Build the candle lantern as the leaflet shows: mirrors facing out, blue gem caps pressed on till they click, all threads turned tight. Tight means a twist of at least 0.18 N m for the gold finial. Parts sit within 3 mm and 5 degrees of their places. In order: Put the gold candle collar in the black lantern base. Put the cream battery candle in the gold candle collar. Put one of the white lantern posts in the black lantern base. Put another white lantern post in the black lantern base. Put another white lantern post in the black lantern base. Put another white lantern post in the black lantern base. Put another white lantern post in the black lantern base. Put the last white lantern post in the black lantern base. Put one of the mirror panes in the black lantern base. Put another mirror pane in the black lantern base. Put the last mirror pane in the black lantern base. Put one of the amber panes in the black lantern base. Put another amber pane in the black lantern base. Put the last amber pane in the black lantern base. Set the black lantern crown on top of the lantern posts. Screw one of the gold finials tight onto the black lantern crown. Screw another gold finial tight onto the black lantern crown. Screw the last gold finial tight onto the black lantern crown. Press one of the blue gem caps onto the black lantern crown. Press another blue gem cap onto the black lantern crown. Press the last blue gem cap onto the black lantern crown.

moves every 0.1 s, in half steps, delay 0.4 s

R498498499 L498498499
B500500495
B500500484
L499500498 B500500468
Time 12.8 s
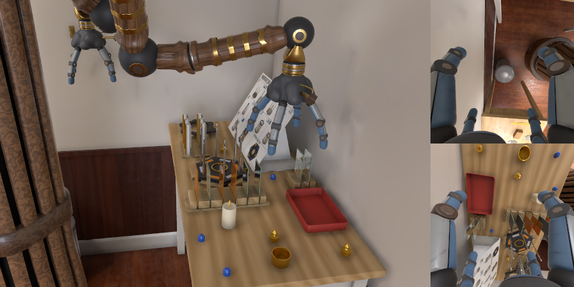C526 R548609486500600500412500548195t500390679i609500679m500609679r391500679e446557489 L372605613500600500588500452195t500610679i610500679m500390679r390500679e419534520

B500500454
B500500443
B500500436
B500500433
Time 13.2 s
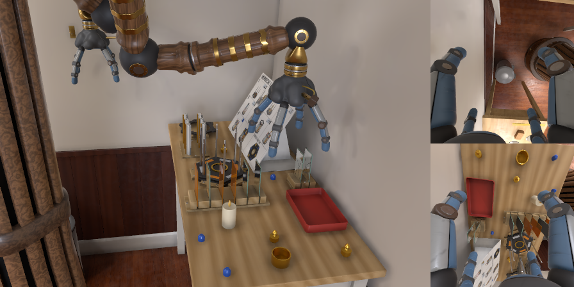C526 R550609478500600500415500552195t500390679i609500679m500609679r391500679e448557485 L380605614500600500585500448195t500610679i610500679m500390679r390500679e423534518

B500500434
B500500439
B500500448
B500500461
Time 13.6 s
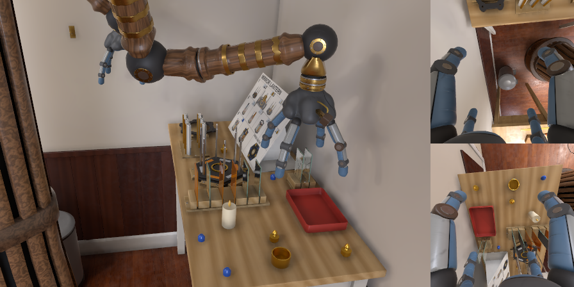C526 R554609445500600500426500567195t500390679i609500679m500609679r391500679e455557473 L414605611500600500574500433195t500610679i610500679m500390679r390500679e437534509

B500500475
hold
hold
hold
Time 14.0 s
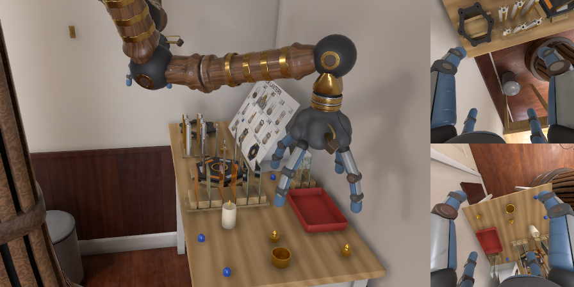C526 R552610418500600500438500578195t500390679i609500679m500609679r391500679e459557461 L440604604499600500562501422195t500610679i610500679m500390679r390500679e447534500

hold
hold
R501498498 L498498499500506500500t500499500i499500500m500501500r501500500
R521498494500496500500t500506500i494500500m500494500r506500500 L500498500500540500500t500494500i494500500m500506500r506500500
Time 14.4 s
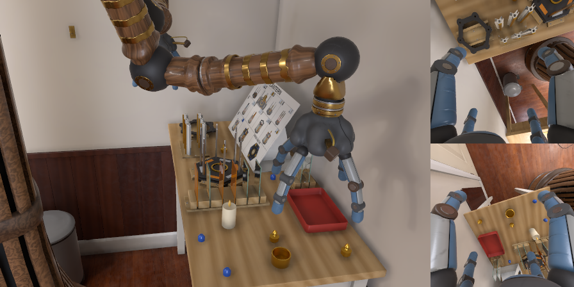C526 R551609415500600500439500580195t500390679i609500679m500609679r391500679e459557460 L443605604500600500561500420195t500610679i610500679m500390679r390500679e448534499

R545500489500492500500t500512500i489500500m500489500r511500500 L501500502500576500500t500488500i488500500m500512500r512500500
R562500484500490500500t500511500i489500500m500489500r511500500e568486490 L501500504500586500500t500489500i488500500m500512500r512500500
R575498480499490498500t500509500i489500500m500489500r511500500e583470505 L506500505499582498500t500491500i489500500m500511500r511500500
R574498482501492498500t500506500i489500500m500489500r511500500e578468504 L509500508499584498500t500494500i489500500m500511500r511500500
